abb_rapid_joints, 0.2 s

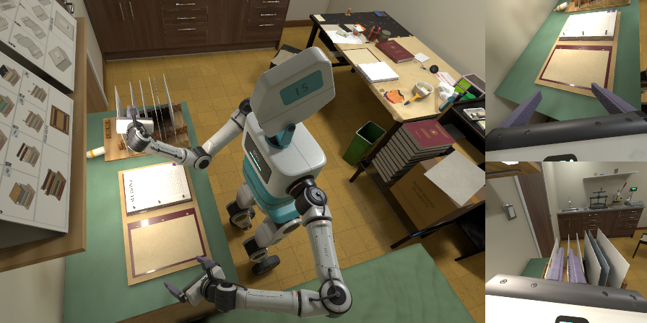R joints 57 -12 3 79 -94 -103 -122, 522 -422 324, -6 -96 -28, -97 12 -22, 11. L joints 102 70 -110 101 -56 46 -60, 521 235 124, 32 -62 -72, -94 -31 -15, 128. Torso joints 374. Base. Camera 541 496 1151, -33 -49 -80, -90 42 12
T_ROB_R: MoveAbsJ [57.4,-12.4,3.0,79.4,-93.9,-103.2,-121.5], vmax, fine, tool0;
T_ROB_R: g_MoveTo 11.2;
T_ROB_L: MoveAbsJ [101.6,70.0,-109.7,101.0,-56.3,45.8,-59.8], vmax, fine, tool0;
T_ROB_L: g_MoveTo 127.6;
Set_torso [374.2];
Set_base [0.0,0.0,0.0];

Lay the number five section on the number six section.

T_ROB_R: MoveAbsJ [56.7,-14.4,6.1,76.3,-91.8,-106.3,-124.9], vmax, fine, tool0;
T_ROB_L: MoveAbsJ [101.6,70.0,-109.7,101.0,-56.2,45.8,-59.9], vmax, fine, tool0;
Set_base [0.0,-0.1,0.0];
